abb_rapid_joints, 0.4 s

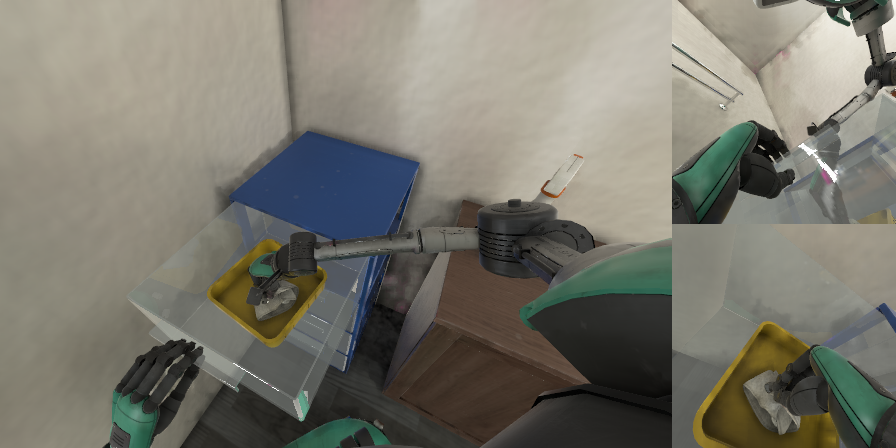R joints 58 40 -86 100 36 -46 46, 466 -48 78, -7 3 -100, 87 49 -5, 0, tips 16 41 125, 23 51 126, 3 49 126, -12 47 122, -28 49 110. L joints -17 36 -25 97 -1 62 23, 334 93 180, 62 -77 -13, -9 10 -99, 16, tips 15 -37 124, 21 -68 125, 4 -69 125, -13 -68 122, -28 -66 108. Torso joints 267. Base. Head -25 41. Camera 119 -36 656, 61 -32 -72, -42 -91 4
T_ROB_R: MoveAbsJ [58.2,40.2,-86.3,99.8,36.0,-46.1,45.8], vmax, fine, tool0;
T_ROB_R: g_MoveTo 0.0;
T_ROB_R: Set_thumb [15.5,41.2,124.6];
T_ROB_R: Set_index [23.2,50.7,125.7];
T_ROB_R: Set_middle [2.7,48.9,125.9];
T_ROB_R: Set_ring [-12.4,46.7,121.9];
T_ROB_R: Set_little [-27.8,49.0,109.6];
T_ROB_L: MoveAbsJ [-17.1,35.8,-25.0,96.9,-0.7,62.4,22.8], vmax, fine, tool0;
T_ROB_L: g_MoveTo 16.5;
T_ROB_L: Set_thumb [14.7,-36.9,123.9];
T_ROB_L: Set_index [20.7,-68.0,124.7];
T_ROB_L: Set_middle [3.7,-68.6,124.9];
T_ROB_L: Set_ring [-12.6,-68.4,121.5];
T_ROB_L: Set_little [-28.0,-65.9,108.4];
Set_torso [267.0];
Set_base [0.0,0.0,0.0];
Set_head [-25.2,41.2];

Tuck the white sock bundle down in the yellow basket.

T_ROB_R: MoveAbsJ [57.3,43.1,-87.8,101.2,36.9,-42.0,41.1], vmax, fine, tool0;
T_ROB_R: Set_thumb [17.0,60.1,117.1];
T_ROB_R: Set_index [20.2,38.7,120.5];
T_ROB_R: Set_middle [4.0,42.9,122.9];
T_ROB_L: MoveAbsJ [-17.4,36.1,-24.9,97.3,-0.5,61.6,23.2], vmax, fine, tool0;
T_ROB_L: g_MoveTo 1.8;
T_ROB_L: Set_thumb [19.6,-74.1,103.8];
T_ROB_L: Set_index [20.1,-46.5,117.4];
T_ROB_L: Set_middle [4.1,-57.7,121.7];
T_ROB_L: Set_ring [-12.1,-61.7,119.7];
T_ROB_L: Set_little [-27.6,-62.4,107.7];
